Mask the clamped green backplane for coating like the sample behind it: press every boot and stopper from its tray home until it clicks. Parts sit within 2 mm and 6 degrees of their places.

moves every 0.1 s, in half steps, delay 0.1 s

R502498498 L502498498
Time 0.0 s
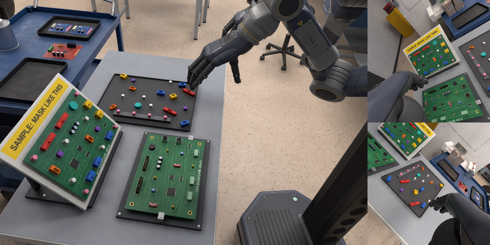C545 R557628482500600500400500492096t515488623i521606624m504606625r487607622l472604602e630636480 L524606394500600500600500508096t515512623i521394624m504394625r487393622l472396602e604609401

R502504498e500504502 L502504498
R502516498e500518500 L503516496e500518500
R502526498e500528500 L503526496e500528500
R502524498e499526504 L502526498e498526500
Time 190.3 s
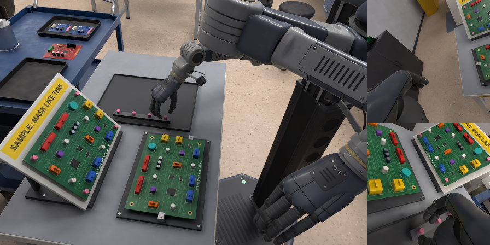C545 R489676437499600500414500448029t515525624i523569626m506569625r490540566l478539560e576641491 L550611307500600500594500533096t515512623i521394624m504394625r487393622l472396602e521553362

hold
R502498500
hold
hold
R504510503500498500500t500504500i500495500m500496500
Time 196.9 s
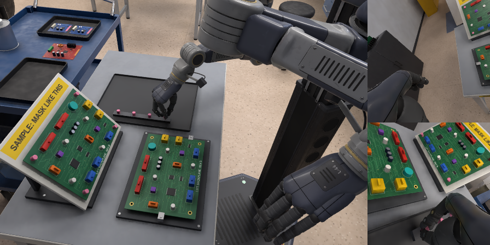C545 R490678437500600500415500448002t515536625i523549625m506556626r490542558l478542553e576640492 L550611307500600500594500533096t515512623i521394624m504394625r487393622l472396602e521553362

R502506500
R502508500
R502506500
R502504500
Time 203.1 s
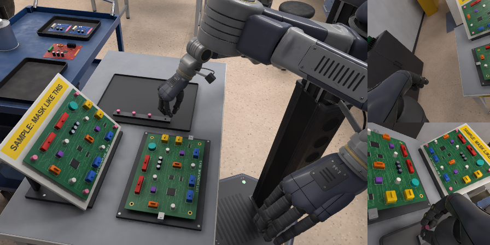C545 R500669427500600500418500442004t515537624i523555625m506558626r490541561l478539556e574640494 L550611307500600500594500533096t515512623i521394624m504394625r487393622l472396602e521553362

R585490415500488498500
R580496419498488500500
R562516439498490500500
R541536461500494500500
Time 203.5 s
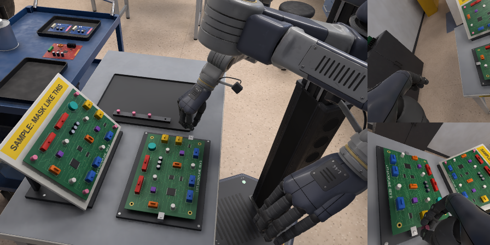C545 R515667411500600500423500436004t515537624i523555625m506558626r490541561l478539556e570641494 L550611307500600500594500533096t515512623i521394624m504394625r487393622l472396602e521553362

R522540482500496500500t501505499i500498499m500496498l501501499
R507530495
R502516502
R502506502
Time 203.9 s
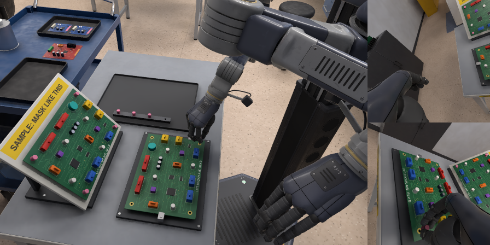C545 R520675406500600500425500434004t515537625i524555625m506557625r490541561l479540555e568641494 L550611307500600500594500533096t515512623i521394624m504394625r487393622l472396602e521553362

hold
hold
R504500503497500504500t500507498m500496498
R505500503495500505500t500512496i499495498m500493497r500501499
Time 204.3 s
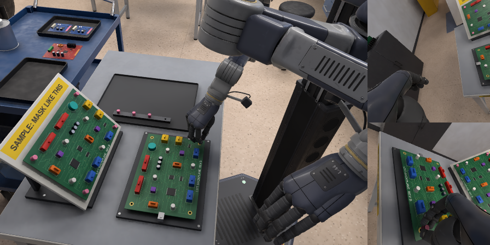C545 R520675406500600500425500434004t515537625i524555625m506557625r490541561l479540555e569641495 L550611307500600500594500533096t515512623i521394624m504394625r487393622l472396602e521553362

R505500503493500505500t501515495i498494498m499492496r500501498l500500498
R504502503495500505500r500501497
R502504502m499491496l500500498
R502506500500498502500i499494498r499501498l500501498
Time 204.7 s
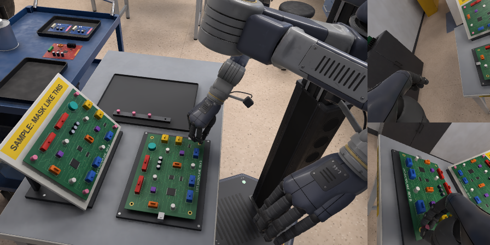C545 R521676406496600496425494434002t515538624i523555625m505557625r490542558l479540553e570639498 L550611307500600500594500533096t515512623i521394624m504394625r487393622l472396602e521553362

R502506502500492502500r499501498
R502506502500482500500
R502506502500474500500
R502508502500472500500
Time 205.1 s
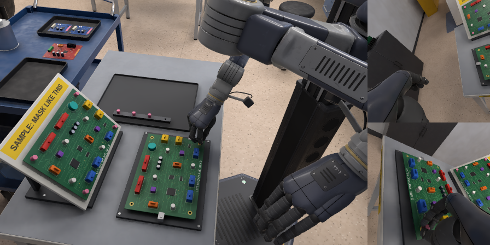C545 R521677406496600496432494427002t516538624i524554625m505557625r490543556l478541551e570638500 L550611307500600500594500533096t515512623i521394624m504394625r487393622l472396602e521553362

R502506502500482500500
hold
hold
R502508502502490500500t500516494i499494498m500491496
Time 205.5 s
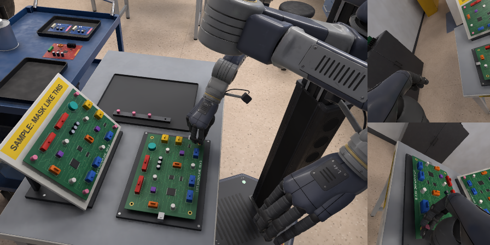C545 R521677406496600495440494420002t516538624i524553625m505557625r490543556l478541551e569638501 L550611307500600500594500533096t515512623i521394624m504394625r487393622l472396602e521553362

R502512502502478500500t500517493m500490495
R502516502502470498500t500517493
R501516504502468498500m500489495e481500504
R501514504502466498500
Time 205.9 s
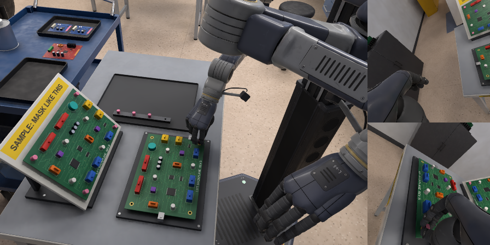C545 R521678406497600495454494411000t516540624i524553625m505557625r490543556l478541551e567638502 L550611307500600500594500533096t515512623i521394624m504394625r487393622l472396602e521553362

R501516504502466500500t499516494
R502510502500468500500
R502508502500472500500
R502504500502482498500
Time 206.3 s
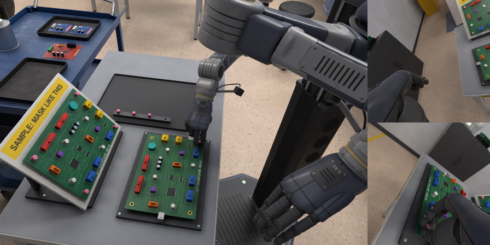C545 R521679407497600495474494404000t516540624i524553625m506557625r490543556l478541551e564638502 L550611307500600500594500533096t515512623i521394624m504394625r487393622l472396602e521553362

R502500500502492498500
hold
hold
hold
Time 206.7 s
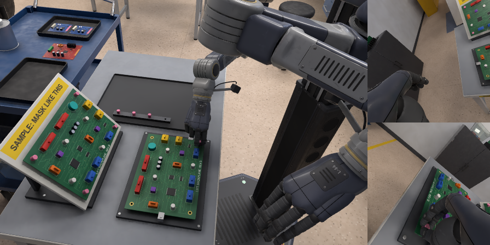C545 R521678407498600495482495402001t517539624i524553625m506557625r490543556l478541551e564639500 L550611307500600500594500533096t515512623i521394624m504394625r487393622l472396602e521553362

R502500498t498508498i499497499m500494498
R502498498502500500500t500499500i500499500m500499500
R502496498502500498500t500499500i500502500m500502500
R502496498502500498500t500498500i500503500m500503500
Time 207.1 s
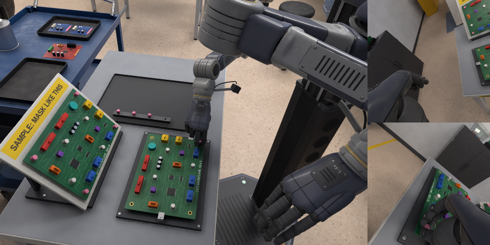C545 R521678406498600496482495402002t517538624i524554625m506557626r490543556l478541551e564639500 L550611307500600500594500533096t515512623i521394624m504394625r487393622l472396602e521553362

R502486498t500497500i500504500m500504500
R502476500502500500500t499492500i500510500m500508500r500499502l500499502
R501478504502500498500t499488500i500512500m500509500r500498504l500499504
R500484508502500498500t499491500i499510500m501507500r500499503l500499503
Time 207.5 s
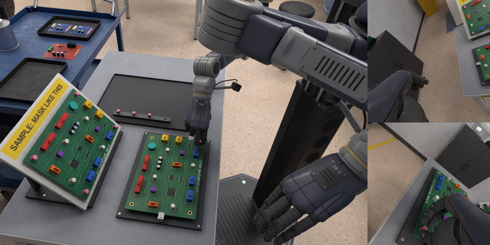C545 R521675406499600497482497402012t517534624i525559625m505562626r490542557l478541552e563640498 L550611307500600500594500533096t515512623i521394624m504394625r487393622l472396602e521553362

R496492522r500499506l501499505
R491498535502500500500t499499500
R494508527502500498500r500499505l501499504
R500518510502500498500r500500502
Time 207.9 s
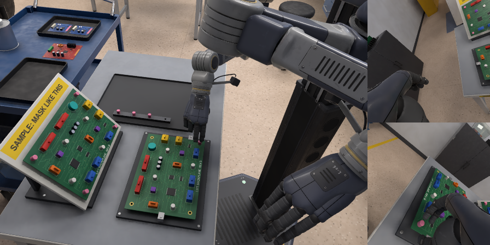C545 R519674411500600499482499402029t515525625i524569625m506569626r490541564l479539558e565639500 L550611307500600500594500533096t515512623i521394624m504394625r487393622l472396602e521553362

R502520502r500500502
R502514500
R501514504
R503512505
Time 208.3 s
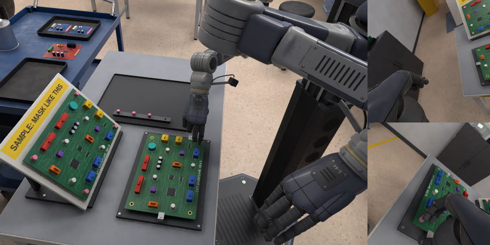C545 R519676411500600498482498402028t515525625i523567624m506569626r490540566l479539559e565639500 L550611307500600500594500533096t515512623i521394624m504394625r487393622l472396602e521553362

R501500504
R501486504i501503502
R494470507502502500500i501502501
R481462512502506500500e497508485
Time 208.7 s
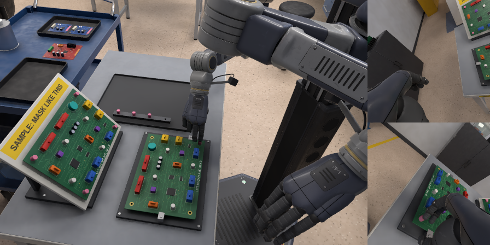C545 R519675412501600499482500402029t515525625i524569626m506569626r490540566l479539559e565639500 L550612307500600500594500533096t515512623i521394624m504394625r487393622l472396602e521553362

R448474532502518500500i500499499
R415490554500530500500
R399502565500536500500
R396508566500536500500
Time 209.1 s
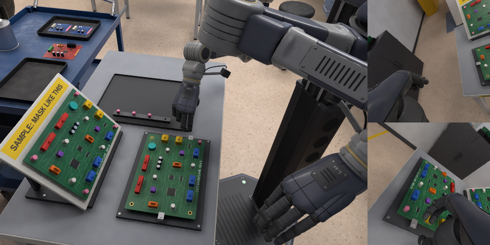C545 R505669421500600500466500406029t515525625i524569625m506569626r490540566l479539559e567642493 L550611307500600500594500533096t515512623i521394624m504394625r487393622l472396602e521553362

R397510564500536500500
R399512563502534502500
R415514554502526502500
R437516540502516500500
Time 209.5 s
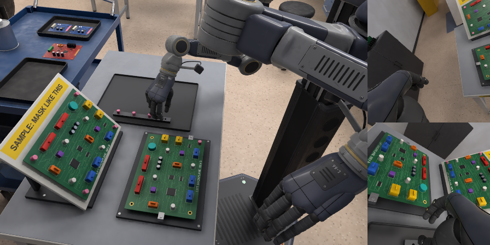C545 R483672435500600500443500418029t515525625i524569625m506569626r490540566l479539559e565646470 L550611307500600500594500533096t515512623i521394624m504394625r487393622l472396602e521553362

R462518525502508500500e475496393
R481518514502504502500
R492512507
hold
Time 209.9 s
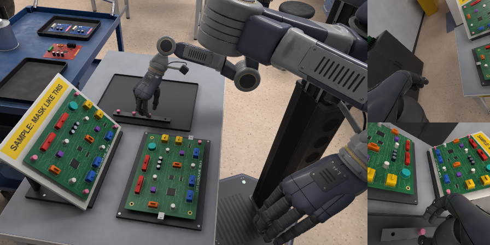C545 R475676439500600500438500421029t515525625i524569625m506569626r490540566l479539559e561646456 L550612307500600500594500533096t515512623i521394624m504394625r487393622l472396602e521553362

R502498500500500500500
hold
hold
R502512502t500505500i500496500m500495500
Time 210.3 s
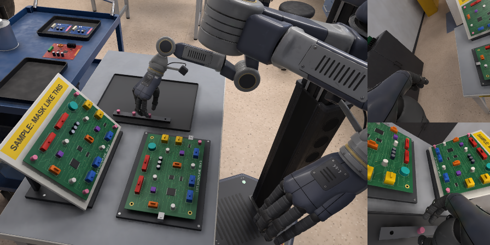C545 R475676439500600500438500421029t515525625i524569625m506569626r490540566l479539559e561646456 L550611307500600500594500533096t515512623i521394624m504394625r487393622l472396602e521553362

R503520505t500506500m500494500
R503518505i500495500m500494500
R502512500t500505500i500495500m500494500
R502506500t500505500i500495500m500494500
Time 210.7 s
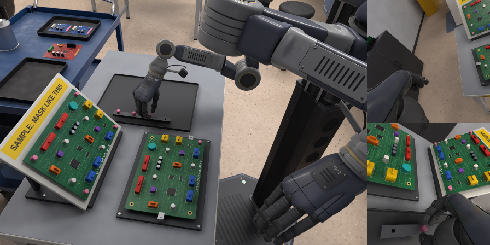C545 R475680440501600500438500421018t515531625i524564625m506563626r490540566l479539559e562646459 L550611307500600500594500533096t515512623i521394624m504394625r487393622l472396602e521553362

Rt500505500i500495500m500494500
Rt500505500i500495500m500494500
Rt500505500i500495500m500494500
Rt500500499i499495500m500499499
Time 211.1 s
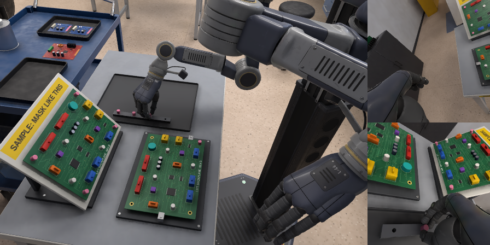C545 R475680440500600500438500421007t515535625i524558625m507556626r490540566l479539559e562646459 L550611307500600500594500533096t515512623i521394624m504394625r487393622l472396602e521553362

Rt500500499i499494500
Rt500507498i499499499m500496498r500500499
Rt500509498r500500497l500501498
Rl500500497
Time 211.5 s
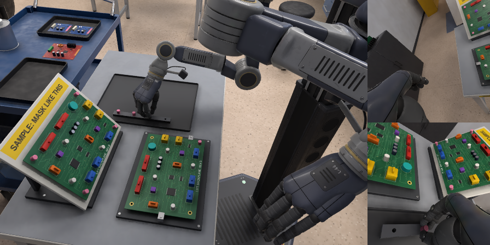C545 R475680440500600500438500421005t515535625i524555626m507555626r490540566l479539559e562646459 L550611307500600500594500533096t515512623i521394624m504394625r487393622l472396602e521553362

Ri500498499r500500497
R502496500r500500497l500500498
R502490500m499495498r500501498
R502484500
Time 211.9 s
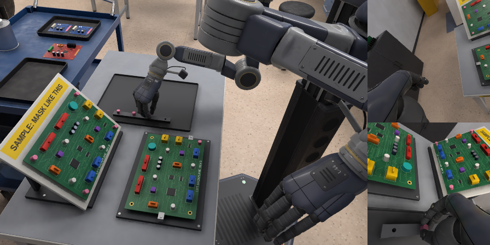C545 R475680440500600500438500421005t515537625i524557625m507556626r490540562l478539556e562646459 L550611307500600500594500533096t515512623i521394624m504394625r487393622l472396602e521553362

R504480499
R505472495
R505462485
R510458453e498494471
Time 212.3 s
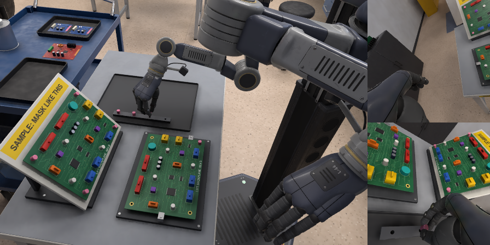C545 R475674439500600500438500421004t515536625i524556625m506555626r490541561l478540556e561646455 L550611307500600500594500533096t515512623i521394624m504394625r487393622l472396602e521553362

R517462420502500500500e504494472
R520472402e509496475
R519486400e509496477
R514512423e512498492
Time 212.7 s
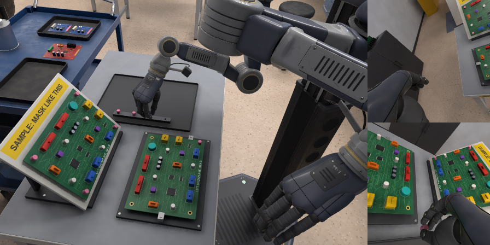C545 R477668424500600501438501422004t515537625i524556625m506555626r490541561l478540556e562645451 L550612307500600500594500533096t515512623i521394624m504394625r487393622l472396602e521553362

R510534453e512502511
R506538481e510504520
R503528495e507504518
R502516502e502502509
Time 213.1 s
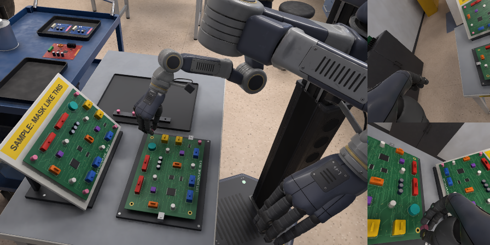C545 R479673412500600501438501421004t515537625i524556625m506555626r490541561l478540556e564645452 L550612307500600500594500533096t515512623i521394624m504394625r487393622l472396602e521553362

Re502500502
hold
R502498500
R502500500498500502500t500507498i499496499r500500499l501501499
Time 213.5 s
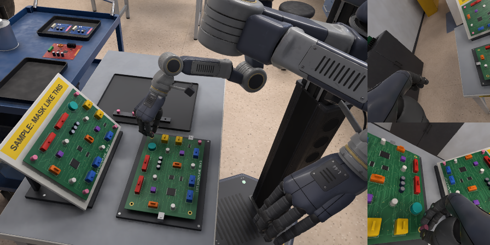C545 R479675412500600501438501422004t515537625i524556625m506555626r490541561l478540556e564645454 L550612307500600500594500533096t515512623i521394624m504394625r487393622l472396602e521553362

R502500502495500503500t500512496i498494498m500493497
R503500505493500505500t501516495i498492497m500491496r500501497l501501498
R504502503493500505500l500501498
R504504503493500505500r500501497l500500498
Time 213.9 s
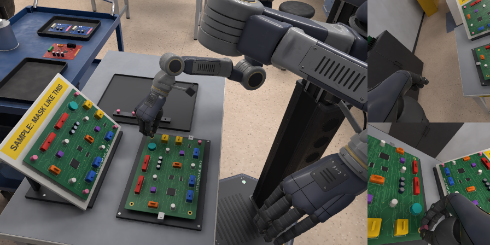C545 R479675412498600497438496422003t515537625i524556625m507555626r490542559l479541554e565646458 L550612307500600500594500533096t515512623i521394624m504394625r487393622l472396602e521553362

R504504503l500501498
R502504502498502502500r500501498
R502506502500510500500
R504508503500518498500
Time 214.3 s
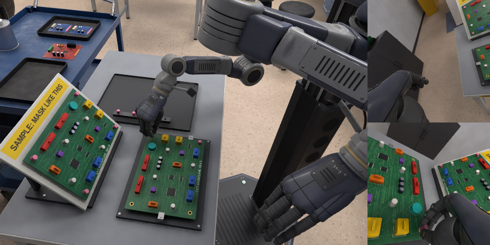C545 R479676412496600495436493424003t515537625i524555625m507554626r490543557l478542552e564646467 L550611307500600500594500533096t515512623i521394624m504394625r487393622l472396602e521553362

R504510501500524500500
R504512501502526500500
R504510503502518498500
R504510503500508498500
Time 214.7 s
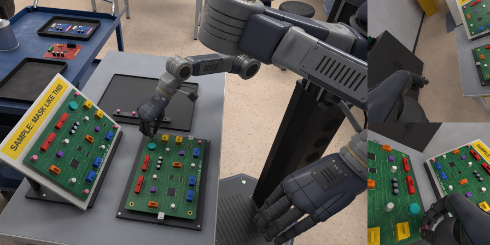C545 R479676412495600495425493434003t515537625i524555625m507555626r490543557l478542552e563646475 L550611307500600500594500533096t515512623i521394624m504394625r487393622l472396602e521553362

hold
hold
R502504500
R502496500502498498500
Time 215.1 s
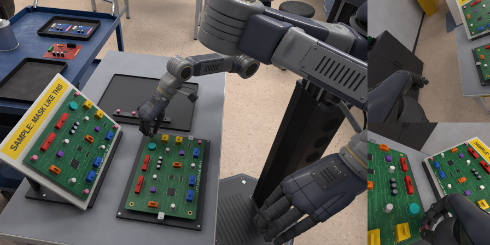C545 R480676412495600495424493436003t514537625i524555625m507555626r490543557l478542552e562646476 L550611307500600500594500533096t515512623i521394624m504394625r487393622l472396602e521553362

R500494500505490497500
R500492500505480495500e519500400
R500494500505474495500
R502494498505474495500
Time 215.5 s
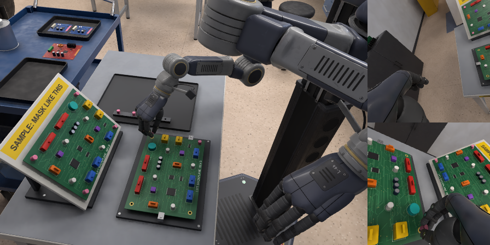C545 R479675412499600498433498426003t515537625i524555625m507555626r490543557l478542552e565646459 L550611307500600500594500533096t515512623i521394624m504394625r487393622l472396602e521553362

R500494500503484496500
hold
hold
hold
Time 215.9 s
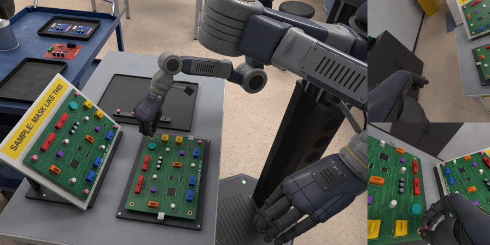C545 R479674412500600499438500422003t515537625i524555625m507555626r490543557l478542552e564645453 L550611307500600500594500533096t515512623i521394624m504394625r487393622l472396602e521553362

hold
hold
R504502503499500504500t503516495i498494498m498491496l500500499
R503502505497500505500
R503506507495500505500
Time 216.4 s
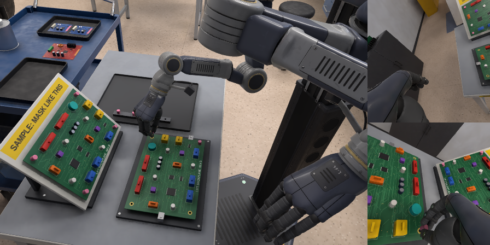C545 R479675412499600499438499422003t515537625i524555625m507555626r490543557l478542551e565645454 L550612307500600500594500533096t515512623i521394624m504394625r487393622l472396602e521553362

R503508505493500505500t500511497i499494498m500495498r500500499
R504508503
R502506502500502502500t498510497
R504508501500508500500t498512495m500495497
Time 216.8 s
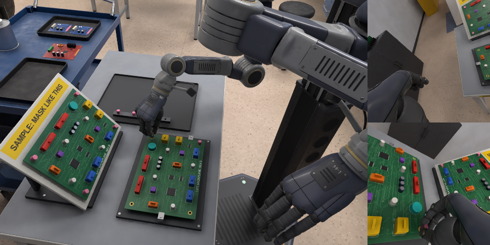C545 R479676412496600495438494422002t517538625i524556626m506553626r490543556l478542551e565646464 L550611307500600500594500533096t515512623i521394624m504394625r487393622l472396602e521553362

R504510501500518500500t498513495i498493497m500494497
R504510503500526500500t498515495i498492497m500493497
R504510501500526500500t498514495
R504510501500518500500
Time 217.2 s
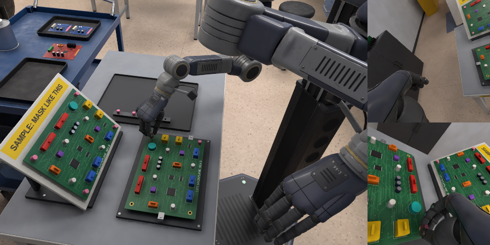C545 R479677412495600496429494430002t517538625i524556625m506554626r490543556l478542551e563646473 L550611307500600500594500533096t515512623i521394624m504394625r487393622l472396602e521553362

hold
hold
hold
R502512500504510493500t498517494i498491497m499492496
